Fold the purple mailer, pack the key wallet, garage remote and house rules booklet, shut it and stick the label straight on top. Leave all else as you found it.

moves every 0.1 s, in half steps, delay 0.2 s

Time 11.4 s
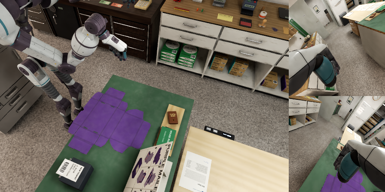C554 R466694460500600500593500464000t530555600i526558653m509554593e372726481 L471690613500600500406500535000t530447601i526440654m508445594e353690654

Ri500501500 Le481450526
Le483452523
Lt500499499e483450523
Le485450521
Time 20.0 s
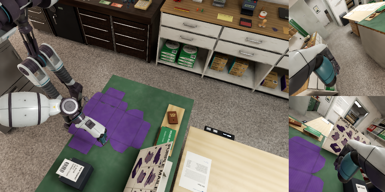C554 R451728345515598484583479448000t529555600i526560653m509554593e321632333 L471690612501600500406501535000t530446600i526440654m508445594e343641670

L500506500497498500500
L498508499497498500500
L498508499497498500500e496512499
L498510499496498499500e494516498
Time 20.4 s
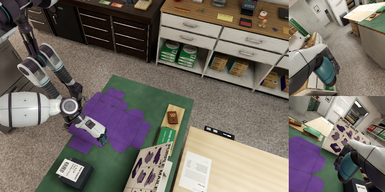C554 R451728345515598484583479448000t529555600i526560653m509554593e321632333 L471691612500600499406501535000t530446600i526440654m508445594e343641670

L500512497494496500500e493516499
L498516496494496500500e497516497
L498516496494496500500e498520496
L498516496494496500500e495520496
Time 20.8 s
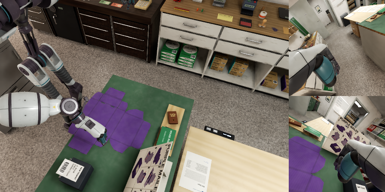C554 R451728345515598484583479448000t529555600i526560653m509554593e321632333 L471693612500600496405502533000t530446600i526440654m508445594e342644670

L500518494494496500500e495522496
L499520492492496501500e495524496
L499522492492496501500e493526496
L498524490492496501500e494528495
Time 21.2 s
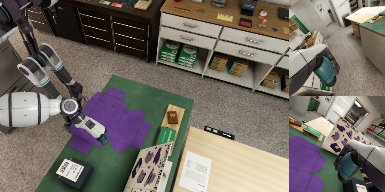C554 R451728345515598484583479448000t529555600i526560653m509554593e321632333 L471697611500600492405502530000t530446600i526440654m508445594e341648669

L498526487492496501500e495530493
L500524484489496501500e495530493
L501526483489494501500e496534492
L501528480489494501500e498538490
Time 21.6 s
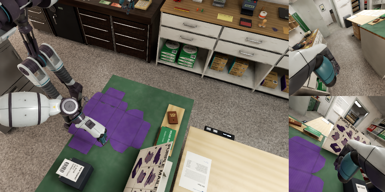C554 R451728345515598484583479448000t529555600i526560653m509554593e321632333 L470702608499599485404503527000t530446600i526440654m508445594e340654668

L501530477489496501500e498538490
L502530473489496501500e499542489
L501534472487496502500e500544487
L504530467486496501500e503546484
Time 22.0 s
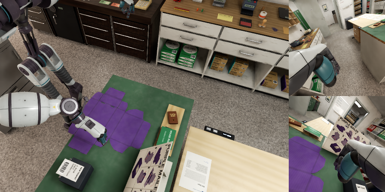C554 R451728345515598484582479448000t529555600i526560653m509554593e321632333 L471707604499597477403505523000t530446600i526440654m508445594e340661666

L505530463486496501500e504542485
R498502499 L504532459486496501500e503544484
L505532454486498501500e507546482
L506530450483498501500e508552478
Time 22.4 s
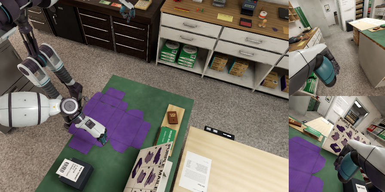C554 R451728345515598484583479448000t529555600i526560653m509554593e321632333 L471714597499595468402505520000t530446600i526440654m508445594e341670664

L507532446483498501500e511550478
L508526438483498501500e515550476
L507528433483498501500e516550475
L508526428483500501500e519554471
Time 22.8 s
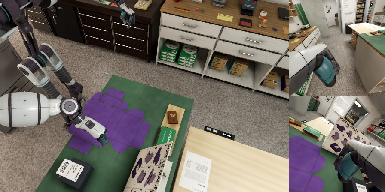C554 R451728345515598484583479448000t529555600i526560653m509554593e321632333 L473720586498591458402506518000t530446600i526440654m508445594e343680660

L509522424483500501500e523552470
L508522420482502503500e524552468
L509516416480502502500e527552465
L508516410483504501500e530550465
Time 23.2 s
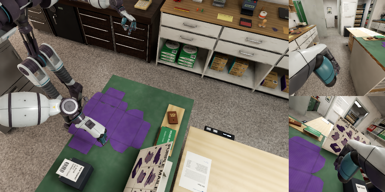C554 R450729345514598484583479448000t529555600i526560653m509554593e321632333 L474726571496585448402506517000t530446600i526440654m508445594e348690654

L509512406483504501500e532550462
L509506400482504500500
L507506399482504503500
L506504397485506503500
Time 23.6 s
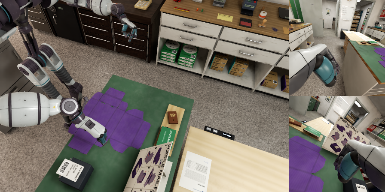C554 R451728345515598484583479448000t529555600i526560653m509554593e321632333 L476728551494578438402507519000t530446600i526440654m508445594e355700647

L506502397486508501500
L503502398487508502500e549534458
L503502400490508505500e553528459
L505498402493508502500e556526458
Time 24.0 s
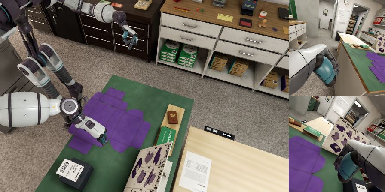C554 R451728345515598484583479448000t529555600i526560653m509554593e321632333 L477729529489570430403507523000t530446600i526440654m508445594e364709638

L502498399493508502500e557524454
L500496398496510502500e559522455
L497490398496510502500e561516452
L494490398497512500500e561512452
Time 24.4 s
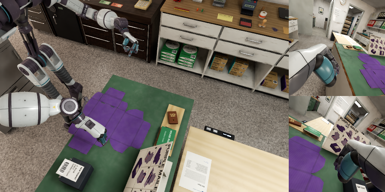C554 R450729345514598484583479448000t529555600i526560653m509554593e321632333 L478729508483566427404506528000t530446600i526440654m508445594e375715629

L492488399497512500500e561510452
L490486400498512499500e564506452
L489488402500512500500e564502452
L488484403501512498500e565496451
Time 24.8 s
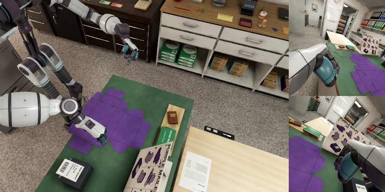C554 R451728345515598484583479448000t529555600i526560653m509554593e321632333 L477727486476564427407506536000t530446600i526440654m508445594e389718619

L484482405501512498500e564492452
L481484408503512497500e563490454
L480484412504512495500e563486454
L479482414504512495500e563482454
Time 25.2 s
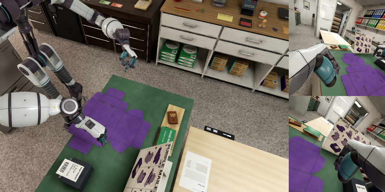C554 R451728345515598484583479448000t529555600i526560653m509554593e321632333 L474724466470565430411507545000t530446600i526440654m508445594e403717608

L478482418504510495500e563478454
L477486422505510494500e562474455
L477486428506512492500e562470455
L477486431508512491500e559466455
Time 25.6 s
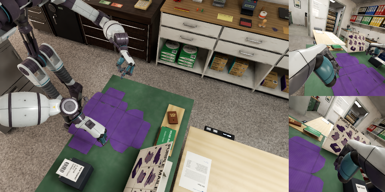C554 R450728345515598484583479448000t529555600i526560653m509554593e321632333 L469720448466568435415508552000t530446600i526440654m508445594e416714598

L476488435508510491500e557464457
L478490439508510491500e555462457
L480492443508510491500e553458459
L482492448509508489500e553454459
